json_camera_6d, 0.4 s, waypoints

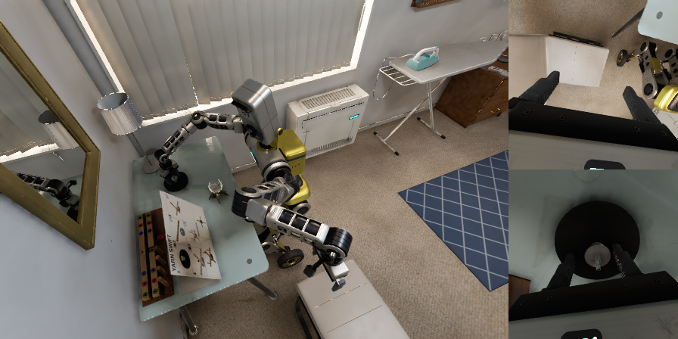R -497 59 1508, 7 64 76, 53 -67 52, 64. L 228 321 785, 7 64 76, -34 -70 62, 110. Base. Camera 1947, -7 -64 -76
{"right": {"position": [-0.497, 0.059, 1.508], "rotation": [-0.848, -0.364, 0.385, 0.525, -0.673, 0.521], "gripper": 0.064}, "left": {"position": [0.228, 0.321, 0.785], "rotation": [-0.936, 0.307, -0.171, -0.344, -0.702, 0.623], "gripper": 0.110}, "base": [0.000, 0.000, 0.000]}

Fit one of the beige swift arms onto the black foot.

{"right": {"position": [-0.481, 0.013, 1.453], "rotation": [-0.848, -0.364, 0.385, 0.525, -0.673, 0.521], "gripper": 0.064}, "left": {"position": [0.228, 0.321, 0.785], "rotation": [-0.936, 0.306, -0.172, -0.344, -0.703, 0.623], "gripper": 0.110}, "base": [0.000, 0.000, 0.000]}
